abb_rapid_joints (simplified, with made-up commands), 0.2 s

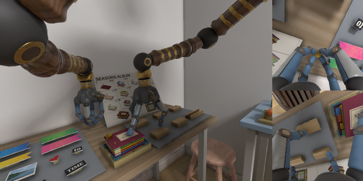R joints -9 58 -101 86 57 -81 62, 410 256 856, 3 -3 -100, 76 64 0, 105, tips 0 -63 179, 153 0 150, 0 62 179, -146 0 158. L joints 91 51 -102 100 48 -85 6, 534 518 861, 3 2 -100, -99 16 -2, 18, tips 0 19 178, 18 0 178, 0 -18 178, -19 0 178. Torso joints 509. Base. Camera -126 466 1125, 94 -29 -19, -31 -95 -8
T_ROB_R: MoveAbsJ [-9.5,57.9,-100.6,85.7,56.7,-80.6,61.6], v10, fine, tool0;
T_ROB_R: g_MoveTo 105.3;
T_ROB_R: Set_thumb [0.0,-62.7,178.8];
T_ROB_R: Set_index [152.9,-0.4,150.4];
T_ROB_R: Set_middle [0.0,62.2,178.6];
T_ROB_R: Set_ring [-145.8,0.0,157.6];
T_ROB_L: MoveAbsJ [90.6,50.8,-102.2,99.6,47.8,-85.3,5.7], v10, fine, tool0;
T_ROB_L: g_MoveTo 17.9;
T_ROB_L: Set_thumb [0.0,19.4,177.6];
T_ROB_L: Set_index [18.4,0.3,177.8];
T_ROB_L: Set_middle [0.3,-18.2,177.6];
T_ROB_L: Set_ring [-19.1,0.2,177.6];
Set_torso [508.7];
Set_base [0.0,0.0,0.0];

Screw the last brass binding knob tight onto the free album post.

T_ROB_R: MoveAbsJ [-9.9,58.0,-100.7,85.5,56.5,-81.0,61.9], v10, fine, tool0;
T_ROB_R: g_MoveTo 105.7;
T_ROB_R: Set_thumb [0.0,-62.9,178.8];
T_ROB_R: Set_index [154.9,-0.3,146.4];
T_ROB_R: Set_ring [-145.4,0.0,158.2];
T_ROB_L: MoveAbsJ [98.9,48.4,-106.2,108.5,40.0,-85.3,18.3], v200, fine, tool0;
T_ROB_L: g_MoveTo 3.4;
T_ROB_L: Set_thumb [0.0,13.1,174.3];
T_ROB_L: Set_index [9.3,0.2,173.2];
T_ROB_L: Set_middle [0.3,-9.3,173.2];
T_ROB_L: Set_ring [-10.2,0.0,173.1];
Set_base [-0.1,0.2,0.0];
